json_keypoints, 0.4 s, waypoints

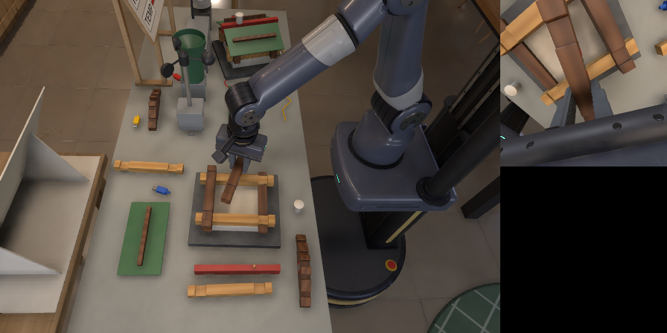R 463 106 138, 3 -2 -100, 95 -32 3, 23. Base. Camera 485 591 839, -6 -57 -82, -100 3 5
{"arm": {"points": [459.2, 109.0, 258.3, 442.0, 113.3, 137.6, 483.1, 99.5, 139.1]}, "base": [0.0, 0.0, 0.000]}

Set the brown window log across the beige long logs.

{"arm": {"points": [403.5, 149.8, 240.0, 393.4, 149.0, 120.0, 413.7, 147.5, 120.0]}, "base": [-0.1, 0.0, 0.000]}
